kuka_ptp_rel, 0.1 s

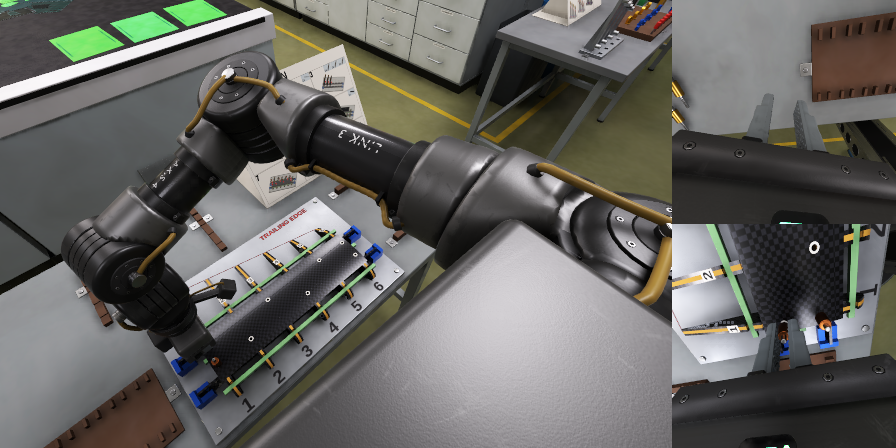R joints 88 -6 -112 98 -69 -4 100, 409 23 921, 0 0 -100, -100 -7 0, 11. L joints 95 72 -110 123 -76 -7 -57, 370 449 973, 0 0 -100, -29 -96 0, 26. Torso joints 830. Base. Camera 108 -47 1518, 48 -39 -79, -63 -78 0

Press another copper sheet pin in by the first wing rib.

R: PTP_REL {A1 -0.31, A2 -0.07, A3 -0.21, A4 -0.41, A5 0.16, A6 -0.15, A7 -0.31}
R: GRIP(0.3)
L: PTP_REL {A1 -0.02, A2 -0.03, A3 -0.01, A4 -0.12, A5 0.03, A6 0.04, A7 -0.09}
